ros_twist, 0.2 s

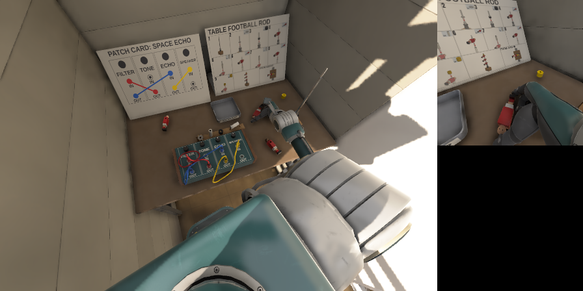R 454 -466 753, 54 28 -80, 48 -88 2, 71, tips 15 -12 123, 15 104 124, 7 44 74, -10 40 66, -21 39 59. Head -30 63. Camera 106 -36 1397, 39 -22 -89, -50 -87 0

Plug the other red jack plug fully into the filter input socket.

twist: {linear: {x: 0.000, y: 0.000, z: 0.000}, angular: {x: 0.00, y: 0.00, z: 0.00}}
gripper: {position: 0.068}
thumb: {thumb_x: 0.000, thumb_y: 0.025, thumb_z: 0.003}
index: {index_x: -0.004, index_y: -0.015, index_z: 0.003}
middle: {middle_x: 0.000, middle_y: 0.000, middle_z: 0.000}
ring: {ring_x: 0.000, ring_y: 0.000, ring_z: 0.000}
little: {little_x: 0.000, little_y: 0.000, little_z: 0.000}
head: {pan: 0.00, tilt: 0.00}
